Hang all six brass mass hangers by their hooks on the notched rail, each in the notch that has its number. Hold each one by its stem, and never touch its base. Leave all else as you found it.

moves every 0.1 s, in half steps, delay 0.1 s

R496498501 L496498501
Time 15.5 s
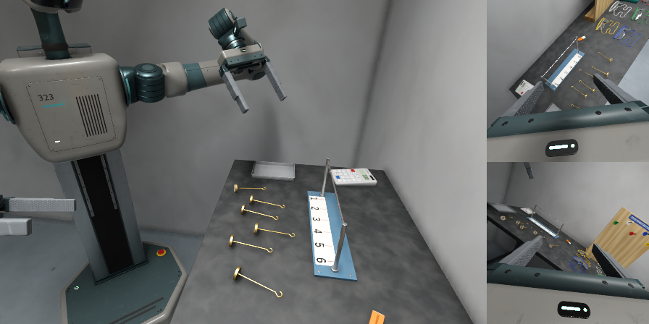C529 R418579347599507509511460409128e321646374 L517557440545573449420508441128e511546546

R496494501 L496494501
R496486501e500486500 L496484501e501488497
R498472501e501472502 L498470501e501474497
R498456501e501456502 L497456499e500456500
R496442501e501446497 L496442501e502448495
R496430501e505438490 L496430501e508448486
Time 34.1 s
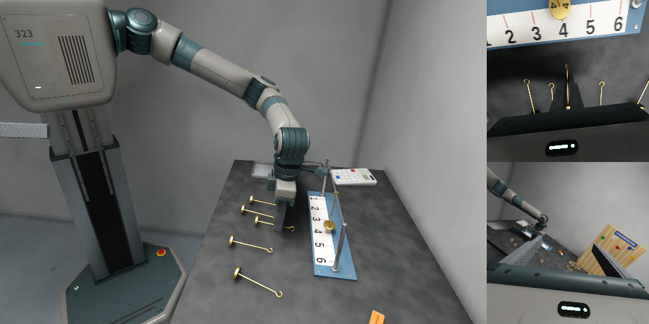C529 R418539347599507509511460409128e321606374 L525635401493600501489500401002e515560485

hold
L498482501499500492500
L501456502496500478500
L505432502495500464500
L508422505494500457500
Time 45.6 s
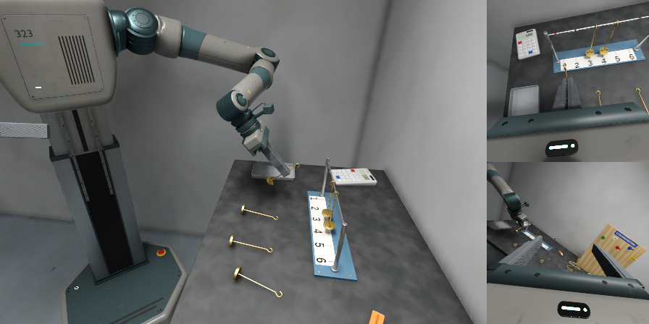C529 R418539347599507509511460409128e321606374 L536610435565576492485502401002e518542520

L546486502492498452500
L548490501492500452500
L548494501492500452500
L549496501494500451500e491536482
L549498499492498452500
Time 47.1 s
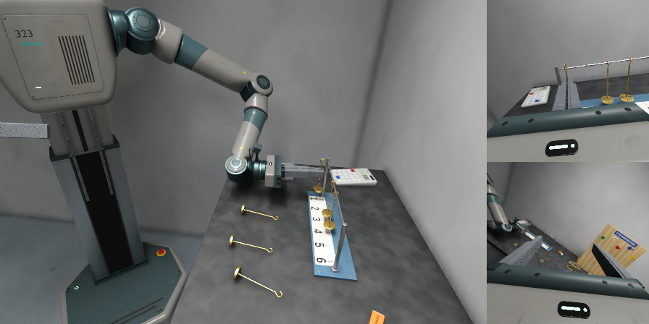C529 R418539347599507509511460409128e321606374 L563609434599498489489500401002e512563511

L510498498500500500500
L520498497
L523500498498500501500
L518504497
L515506499
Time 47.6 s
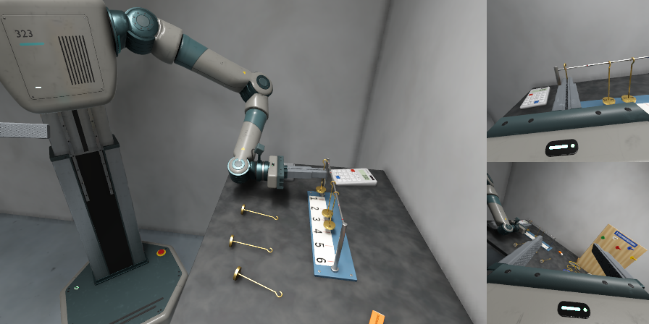C529 R418539347599507509511460409128e321606374 L566610434599498489489500401002e512563510

L510508498
L506508500
L500508500
hold
hold
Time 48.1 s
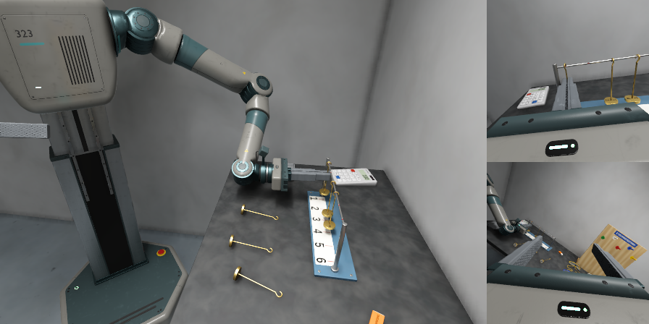C529 R418539347599507509511460409128e321606374 L568612434599498489489500401002e512563510

hold
L498498501
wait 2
L498496501500500500510
L496496501500500500508
hold
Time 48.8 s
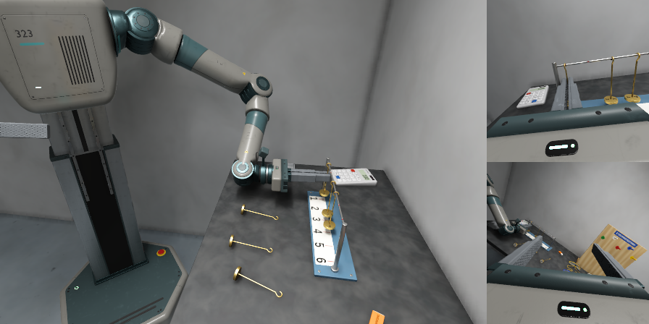C529 R418539347599507509511460409128e321606374 L568612434599498489489500401012e512564509

hold
L498498501
hold
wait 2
L465496503503500514500
L433496504507502529500
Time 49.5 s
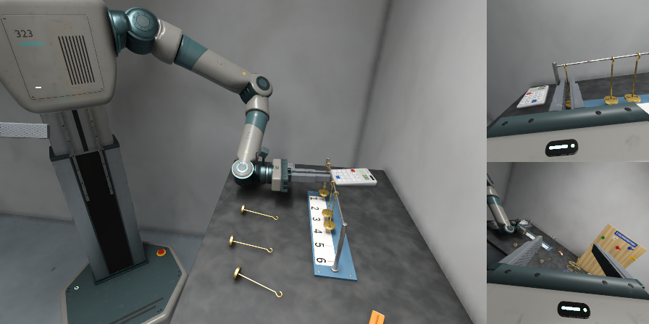C529 R418539347599507509511460409128e321606374 L568612434599499489489500401009e512563510

L411494502507502542500
L405492498509504546500
L407494492509504546500e514468508
L412496488510504548500
L419496484510502548500
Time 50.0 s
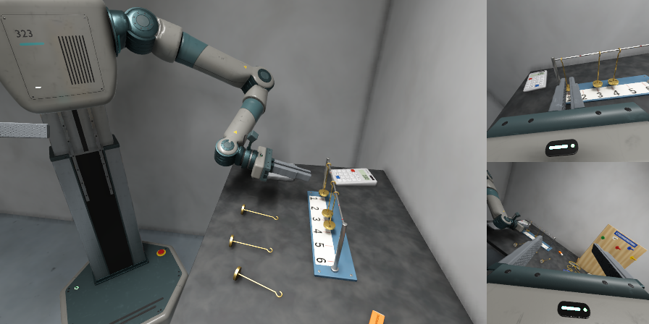C529 R418539347599507509511460409128e321606374 L551612433595528487486502401009e514558514

L423496478510502548500
L427498476510502548500
L430498473510502548500
L434502472510502548500
L437502470508502548500
